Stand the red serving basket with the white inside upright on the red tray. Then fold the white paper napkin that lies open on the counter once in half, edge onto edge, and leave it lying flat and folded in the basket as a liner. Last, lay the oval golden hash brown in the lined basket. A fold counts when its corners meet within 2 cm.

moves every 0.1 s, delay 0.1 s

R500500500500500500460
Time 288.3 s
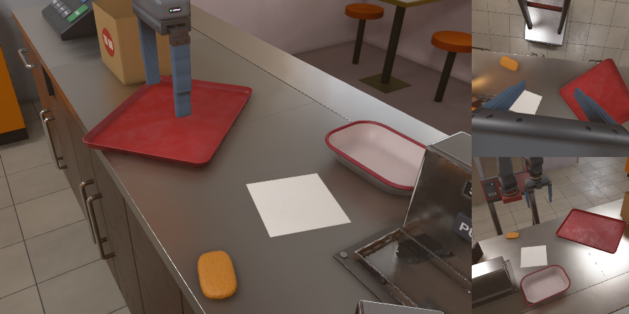C534 R473580410500600499451500587128e398493337

R505502500500497499460
R513505501500493498460
R521508502499489497500
R527509503499486495460
R530510504499484494460
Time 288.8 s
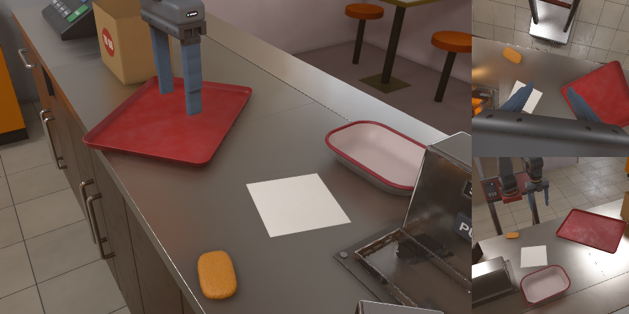C534 R481583411504600499438504578088e402495340

R531511504499483494460
R532511503499483494460
R531510503499484494500
R531511504499484494467
R531511504499484494500
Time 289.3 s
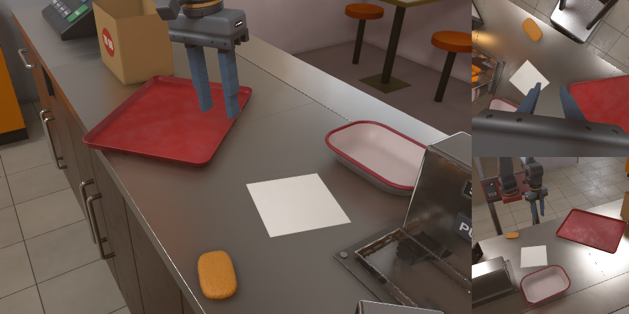C534 R498589413514599500417512555038e409498345

R531510503499483494500
R531510504499483494500
R531511504499484494500
R530511504499484494500
R530510504499484494500
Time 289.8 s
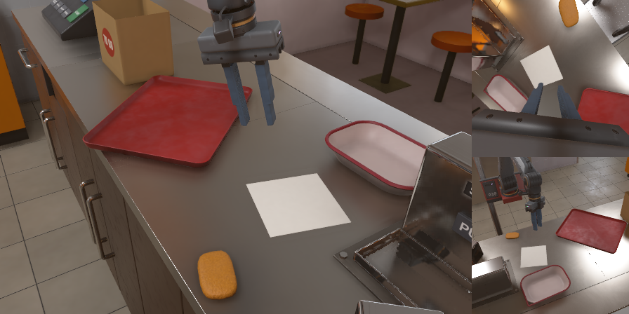C534 R515595415524597504406522525038e417501349

R530510505499483494500
R531510504499483494500
R531511504499484494500
R530510505499484494500
R530510505499484494500
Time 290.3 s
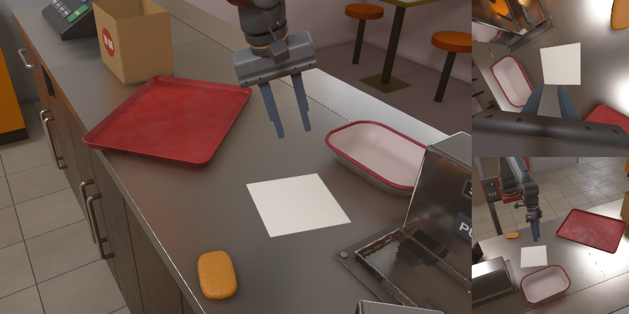C534 R532601417531594510405532494038e426506352

R530510504500483494500
R530511505499483494500
R530510504499484494500
R529510505499484494500
R529510504499483494500
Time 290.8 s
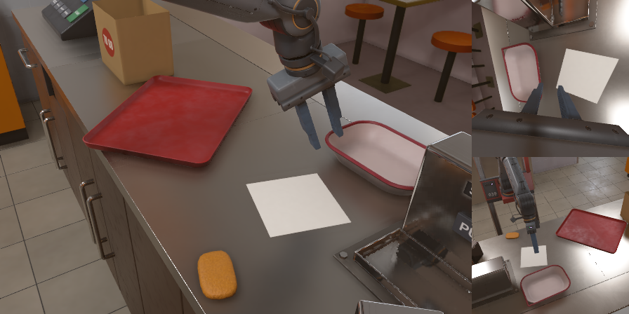C534 R549607420536591520416541464038e436513354

R527513506499483494500
R525518507500488495500
R521523508500494498500
R515524507500498499500
R509519505
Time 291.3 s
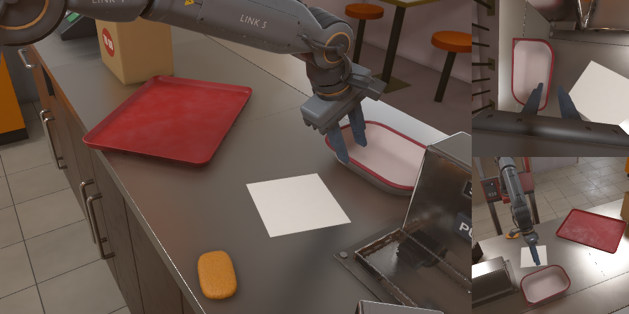C534 R561618423537589525427545449038e446522357

R505510503
R502505502
hold
hold
R500500500
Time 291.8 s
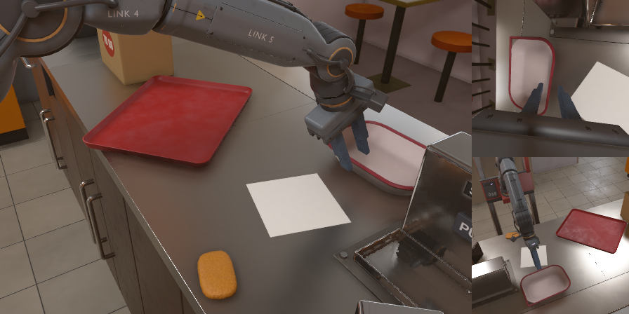C534 R563621424537589526427545449038e448524358

R503506502
R506512503
R507517505
R508518505
R507516505
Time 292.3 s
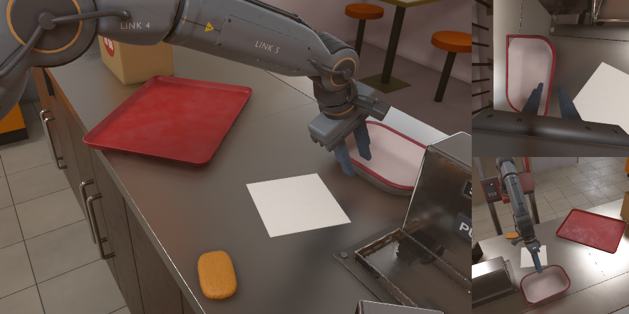C534 R565627426537589526427545449038e452529360

R505511503
R502505502
hold
R500499500
R500500499500500500462
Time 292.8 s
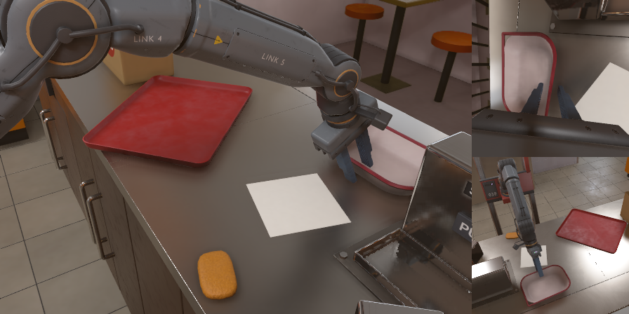C534 R567630427537589526427545449038e453531361

hold
hold
hold
hold
hold
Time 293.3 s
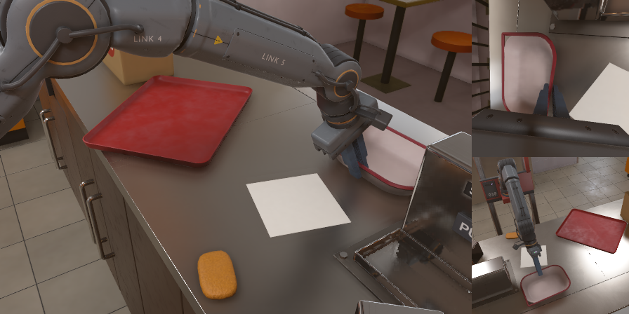C534 R567630427537589526427545449002e453531361

R500499500
R500493500
R500487501
R500481501
R500480500
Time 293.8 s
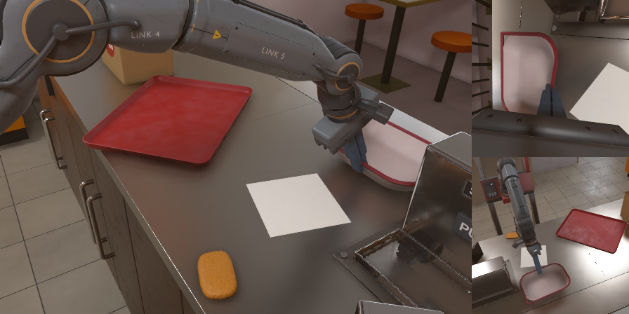C534 R567626427537589525427545449002e452530360

R500482500
R500489500
R500495500
hold
R501499500
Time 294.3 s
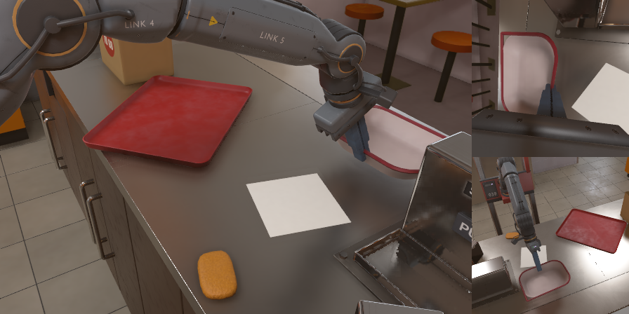C534 R567620427537589525427545449002e451528360

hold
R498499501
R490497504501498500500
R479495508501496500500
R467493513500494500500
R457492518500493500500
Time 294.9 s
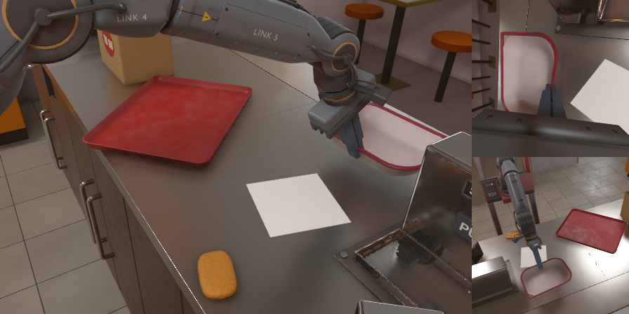C534 R560619430536589528429546446002e446523359

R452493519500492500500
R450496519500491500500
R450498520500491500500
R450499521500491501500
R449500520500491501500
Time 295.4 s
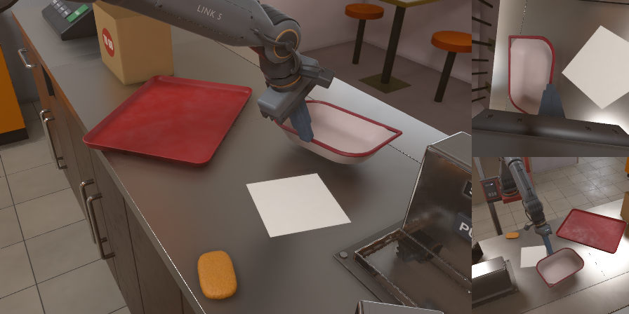C534 R534616440532589533439546436000e431512359

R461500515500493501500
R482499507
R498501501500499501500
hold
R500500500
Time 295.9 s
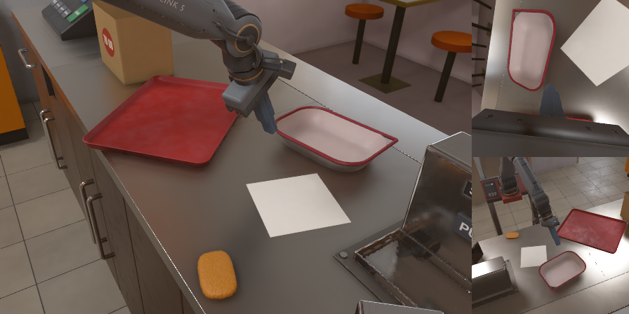C534 R521616445529589535444546431000e426509359

R504501499500501500538
R514504496500503500500
R524507493500505500500
R533509490500506500500
R535509490500506500500
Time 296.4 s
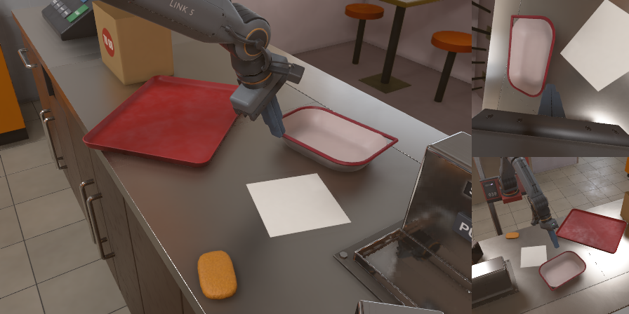C534 R528618443530589534440545434021e432513360

R527508493500505500500
R516504495500504499500
R507501498
hold
R500500500
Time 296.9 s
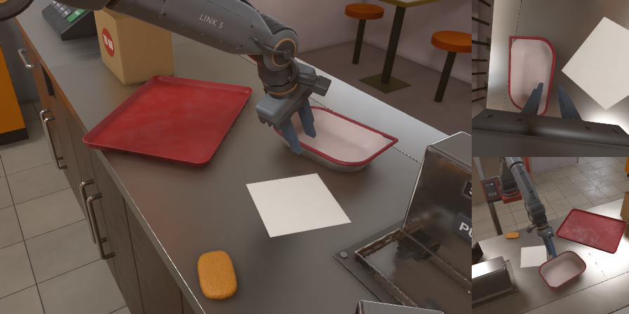C534 R539621441533589532436546438038e437517361

hold
R501502501
R503507503
R505513504
R506516505
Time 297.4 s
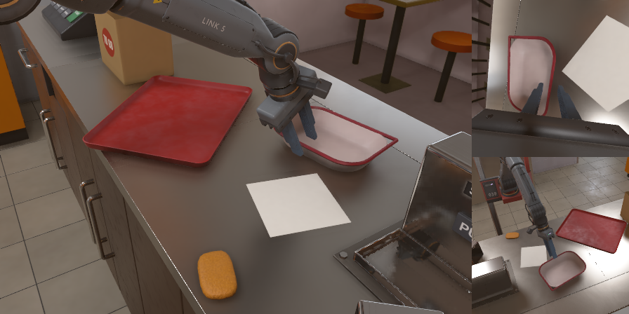C534 R540624442533589532436546438038e438518362

R506516505
R504513505
R503508503
R502503501
hold
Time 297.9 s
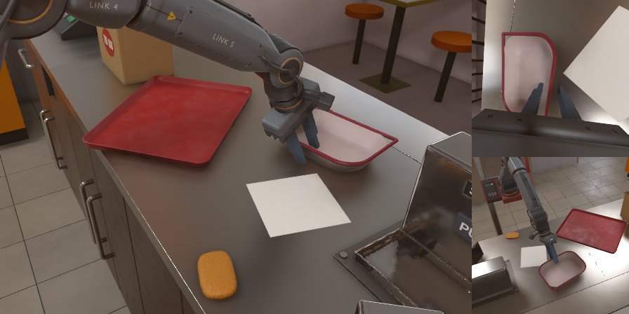C534 R542630443533589532436546438038e441522365

R500500500500500500462
hold
hold
hold
hold
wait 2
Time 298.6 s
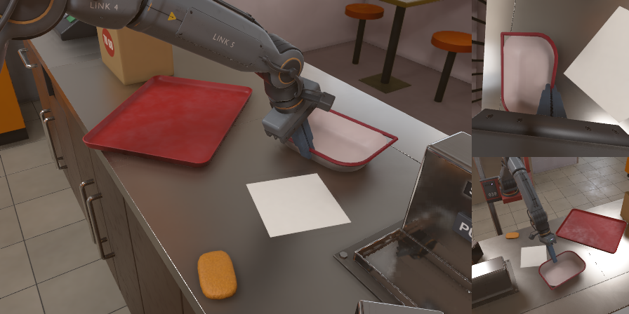C534 R542630443533589532436546438002e441522365

R500495500
R500489500
R500482500
R500479500
R500482500
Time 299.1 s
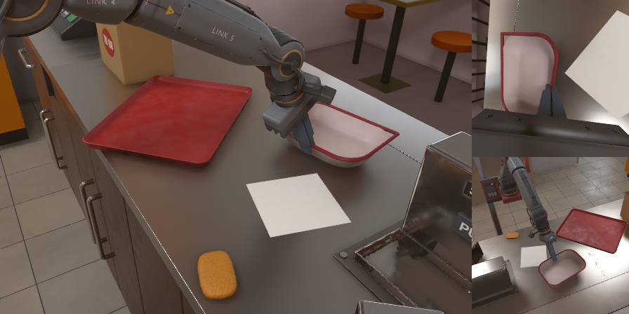C534 R542625443533589531436545438002e440520364

R500488500
R500493500
hold
hold
R490497503501498500500
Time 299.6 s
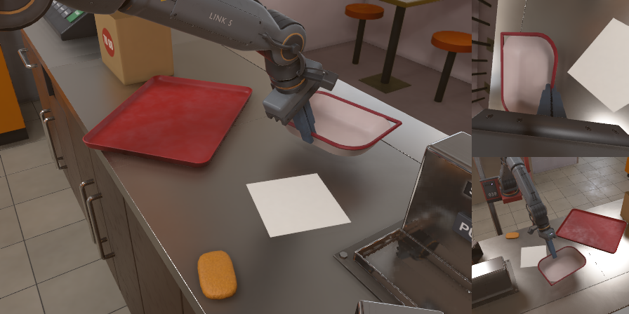C534 R542620443533589531436545438002e439519363

R479494507501496500500
R467491511500495499500
R458492514500493500500
R452493515500492500500
R452497516500491501500
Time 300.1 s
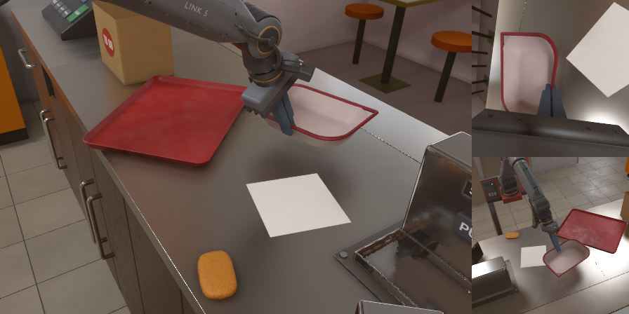C534 R526617449530589535442546433002e428511361

R450499516500491501500
R451499516500491500500
R450498516500491500500
R450499516500491501500
R450499516500492501500
